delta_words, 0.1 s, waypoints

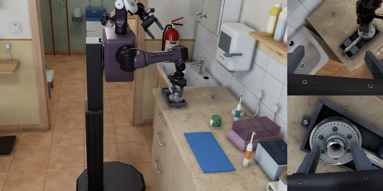R 280 926 1912, 0 100 0, -68 0 74, 56. L 125 550 2085, 67 73 -11, -51 36 -78, 110. Base. Camera 997, 2 45 89, 100 -5 0

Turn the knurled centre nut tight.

R right 1 up 1 tipaway 0 L right 0 tipaway 0 B500501501
